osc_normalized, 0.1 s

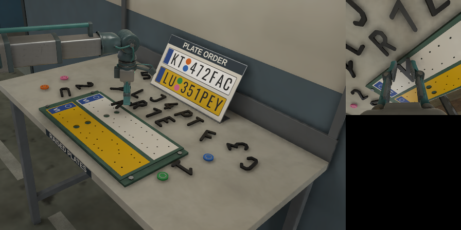R 724 -186 53, 0 0 -100, -62 -79 0, 32. Camera -6 -1157 710, 61 60 -51, 73 -68 7

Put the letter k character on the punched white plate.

[-0.038, 0.144, -0.005, 0.001, -0.002, 0.015, 1.00]
